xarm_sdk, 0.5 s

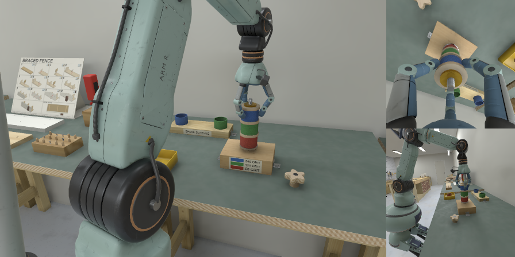R 457 -115 179, 0 1 -100, 0 100 1, 50, tips 0 -33 147, 28 17 146, -29 16 146. Base. Camera -312 -226 458, 86 33 -40, 34 -94 -5
arm.set_servo_cartesian([457.4, -115.0, 179.1, 179.7, 0.1, 180.0])
arm.set_gripper_position(299)
arm.move_thumb(0.0, -32.6, 146.5)
arm.move_index(28.4, 16.7, 146.2)
arm.move_middle(-29.4, 16.0, 146.4)
base.move(0.0, 0.0, 0.0)

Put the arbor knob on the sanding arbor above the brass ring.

arm.set_gripper_position(461)
arm.move_thumb(0.0, -46.7, 146.5)
arm.move_index(39.2, 22.6, 146.2)
arm.move_middle(-40.2, 22.9, 146.4)
